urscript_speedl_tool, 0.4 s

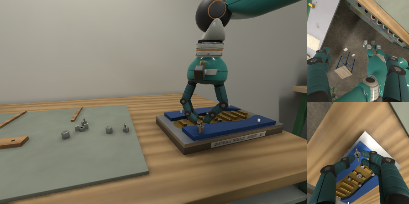R 124 142 355, -2 100 0, -89 -1 46, 14, tips 0 -16 145, 12 15 145, -12 15 146. L -387 -250 -177, 0 100 0, 70 0 72, 126, tips 0 75 145, 12 -74 147, -12 -74 147. Base. Head -46 16. Camera 1067, 0 28 96, 100 0 0

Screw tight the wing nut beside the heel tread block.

speedl(in_tool([0.066, 0.061, -0.030, -0.30, 0.13, -1.08]), a=5) # right
rq_move(89) # right
set_thumb([0.000, -0.083, 0.003]) # right
set_index([0.000, 0.084, 0.003]) # right
set_middle([0.000, 0.081, 0.001]) # right
speedl(in_tool([0.000, 0.000, 0.000, 0.00, 0.00, 0.00]), a=5) # left
rq_move(0) # left
set_thumb([0.000, 0.000, 0.000]) # left
set_index([0.000, 0.000, 0.000]) # left
set_middle([0.000, 0.000, 0.000]) # left
set_base([0.000, 0.000, 0.000])
set_head([0.00, 0.00])
